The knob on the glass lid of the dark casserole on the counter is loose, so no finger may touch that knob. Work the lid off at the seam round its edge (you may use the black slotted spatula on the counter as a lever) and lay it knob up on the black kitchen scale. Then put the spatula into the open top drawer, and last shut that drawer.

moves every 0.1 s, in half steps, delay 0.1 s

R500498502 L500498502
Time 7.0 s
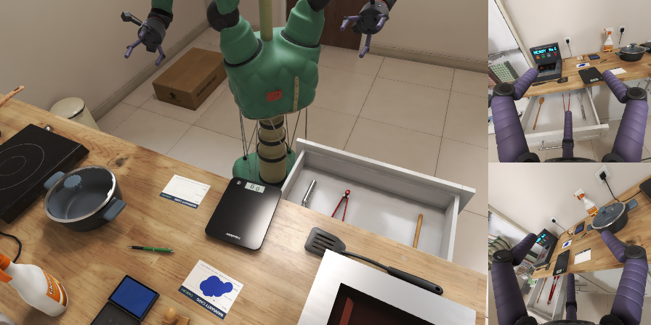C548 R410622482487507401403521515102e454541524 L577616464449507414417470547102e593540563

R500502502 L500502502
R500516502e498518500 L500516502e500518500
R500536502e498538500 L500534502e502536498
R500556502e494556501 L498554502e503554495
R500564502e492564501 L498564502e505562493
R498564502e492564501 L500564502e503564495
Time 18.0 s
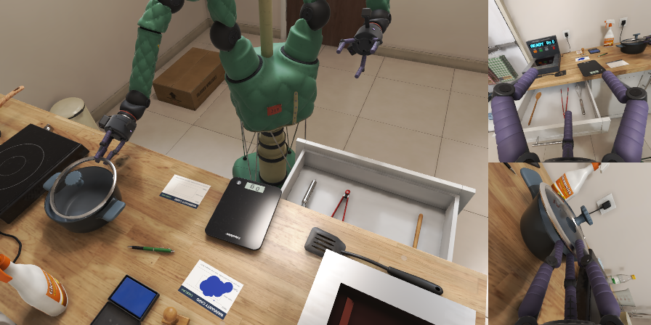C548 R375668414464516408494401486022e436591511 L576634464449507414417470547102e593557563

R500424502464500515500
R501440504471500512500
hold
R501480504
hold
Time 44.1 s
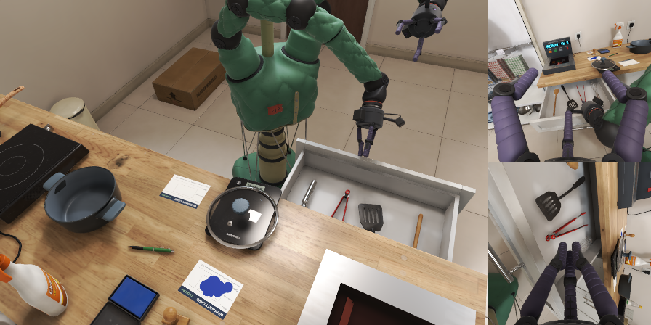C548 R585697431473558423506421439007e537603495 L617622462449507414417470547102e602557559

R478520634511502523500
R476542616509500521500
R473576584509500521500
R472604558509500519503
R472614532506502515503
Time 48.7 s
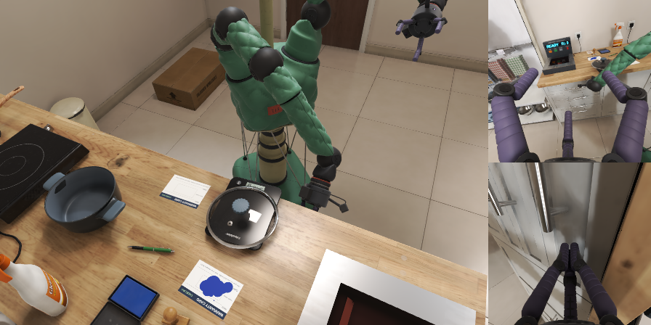C548 R529723372460557428522430432004e508626457 L617622462449507414417470547102e602557560

R498498500
hold
hold
L496496503
L499496504
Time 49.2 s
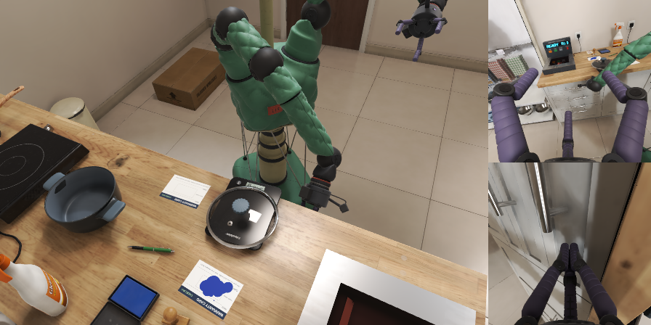C548 R529723372460557428522430432004e508626457 L617622462449507414417470547102e602557559

R496498501
R496498501500500500508
R504496512
R514496530500500500522
R528492557
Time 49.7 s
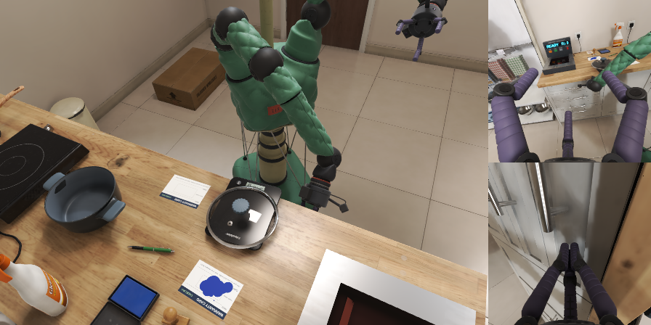C548 R530724372460557428522430432011e508626457 L617622462449507414417470547102e602557560

R541490579500498500527
R552482596
R555474605500498500535
R557464609500500500500
R558458613500500500525
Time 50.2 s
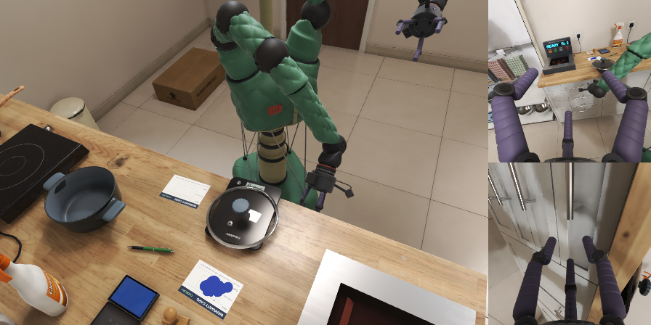C548 R538721388461557428523430432062e514619464 L617622462449507414417470547102e602557560

R552456602
R544462585
R528472559
hold
hold
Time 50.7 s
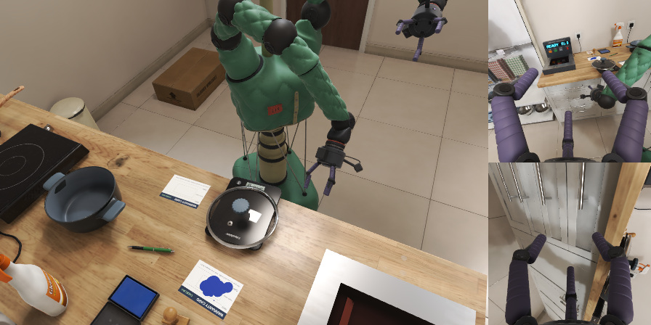C548 R548714405461557428523430432080e520612472 L617622462449507414417470547102e602557559

hold
hold
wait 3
R500498500
hold
hold
